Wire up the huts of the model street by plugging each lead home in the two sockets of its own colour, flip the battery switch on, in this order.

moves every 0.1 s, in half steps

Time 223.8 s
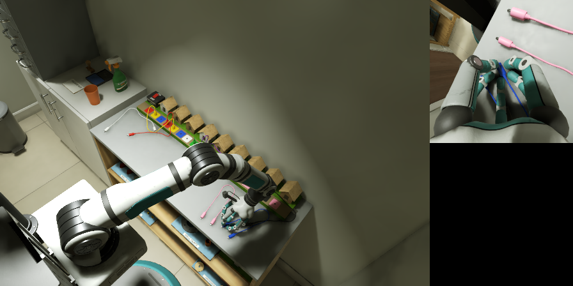C550 R531790389448582475574558535025t500478647i521493646m513515646r487516646l479493647e501664374

Rr500502501
Rm501503501
Rm501504502r500504502
Rm501505502
Rt500502500i499500500m500503502r501503502l502501500
Rt500505500i496501500m498499501r503499501l505502500
Rt500505500
Rt500505500i496502500m497498501r503498501l505502500
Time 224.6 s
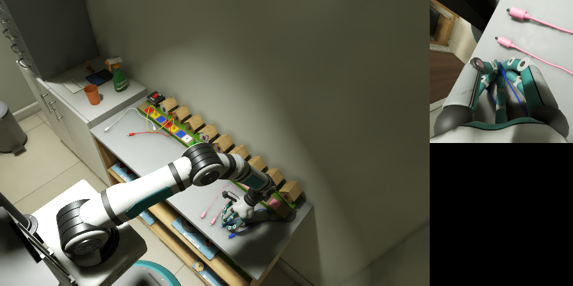C550 R531790389448582475574557535018t500483647i518494646m511513646r489513646l483495647e501664374

Rt500505500i496502500m497498501r503498501l505501500
Ri496502500
Rt500502499i497501499m498499499r502499499l504501498
Rt500505498i493502497m495495497r505495497l507502497
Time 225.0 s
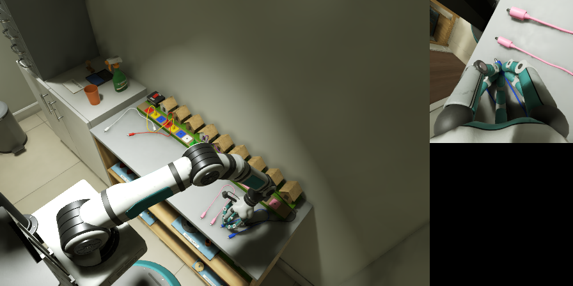C550 R531791389448582475574557535012t500487646i514496646m509511646r490511646l487496646e501664374

Rt500500501i499500500m498500500r502500500l501500500
Rt500499501l499500501
Rr502501500
Rm498501500r503501500
Rm497501500
hold
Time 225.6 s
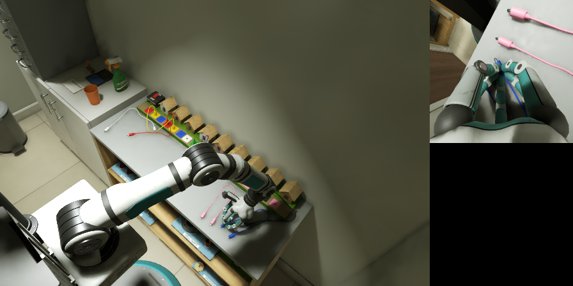C550 R531791389448582475574558535011t500486647i513496646m509510647r491510647l487496647e501664374

R499492498r504501500
R499482498
R500460500m496500499r504500499
R500448500
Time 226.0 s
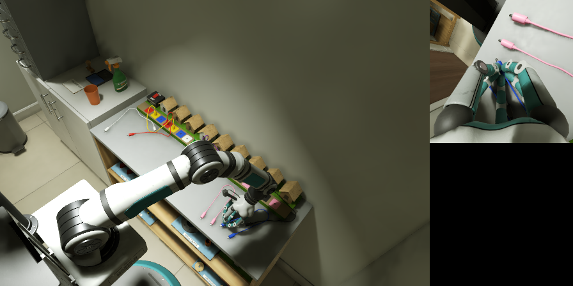C550 R531785389448582475574557535012t500487647i513496646m509512648r491512648l487496647e500661373

R498462499
Rr504499498
R498496499m495499498
Rr505499498
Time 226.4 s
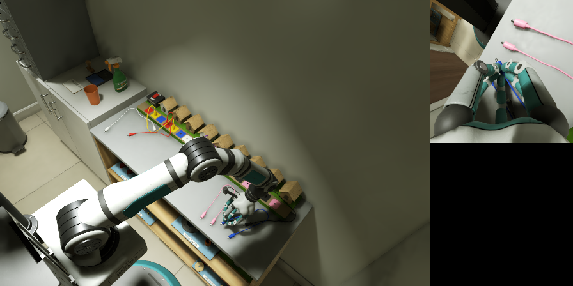C550 R531782389448582475574557535012t500487647i513496646m509511647r491511647l487496647e499658373

Rr505499498
R499500498m495499498
R499496498r505499498
R499488498r505499497
R502472501501500498500m494499497
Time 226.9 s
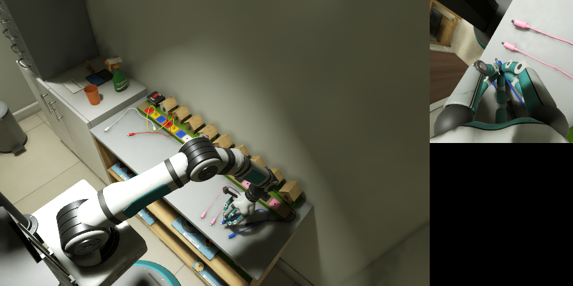C550 R531781389448582475574558535012t500487647i513496646m509511647r491511647l487496647e499657373

R511448505503500495500
R522422510505500489500
R532396512506500485500r506499498
R537380516509500482500m494499498
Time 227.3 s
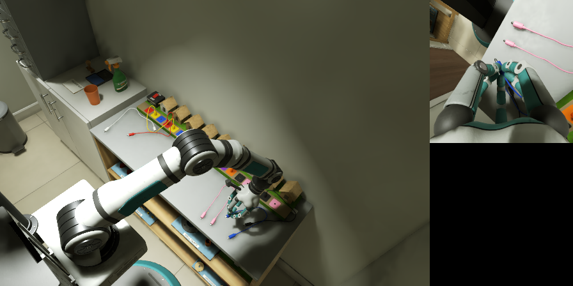C550 R535766391454586478578551537012t500487647i513496646m509511646r491511646l487496647e495645370

R544374520512500478500
R546376520512500478500
R548376521512502478500m493499498
R547374518510502476500
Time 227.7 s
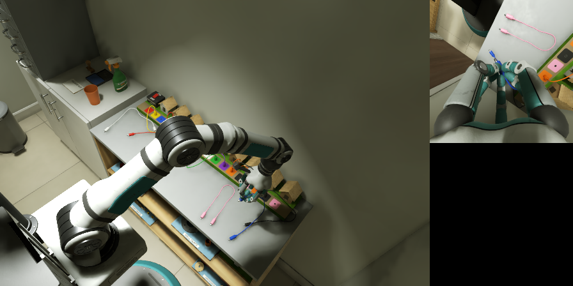C550 R546740396469594486585534540012t500487647i513496646m509511647r491511646l487496647e486630366

R534370513510500476500
R517366506510500478500r507499499
R504364501512500478500
R498364499512500478500
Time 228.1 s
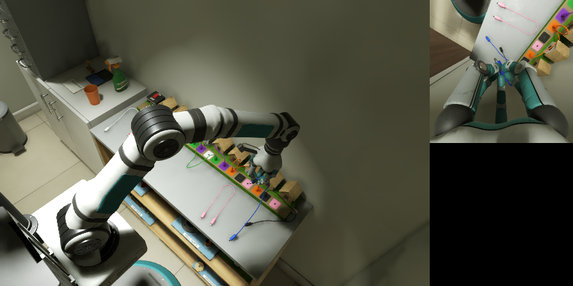C550 R551712398485599494590516542012t500487647i513496646m508511647r492511647l487496647e474616360

R495364497510500478500
R495364497510500478500m493498497r507499497
R492366500512498478500
R480374505511496480500
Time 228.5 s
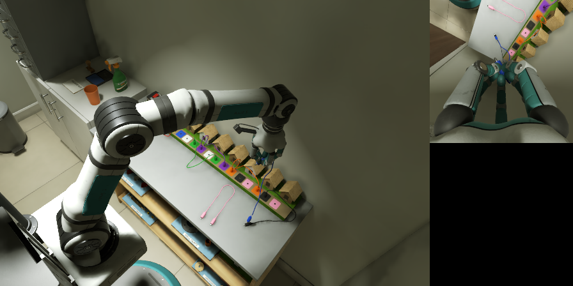C550 R551683398502600502590497543011t500487647i513496646m508511647r492511647l487496647e459605352

R449404520508492486500r507499497
R418438536504486491500m492498497
R394474551501480498500
R382496556497476503500
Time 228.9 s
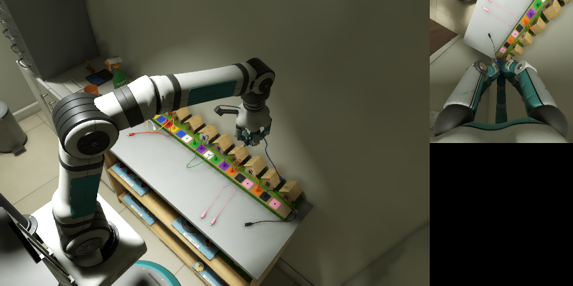C550 R536669406509599506585489551011t500487647i513496646m508511647r492511647l487496647e444599348

R379506559497474505500
R380508557497472503500
R378508557498474499500
R378508557500478494500
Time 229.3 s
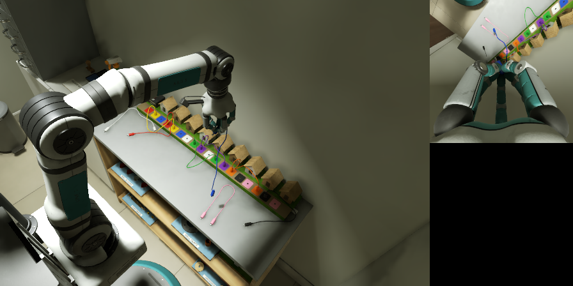C550 R510670419507600505574491567011t500487647i513496646m508511647r492511647l487496647e433597344

R378512557504480486500
R382522554509482480500
R394544551516484477500r508499497
R409570547523488477500
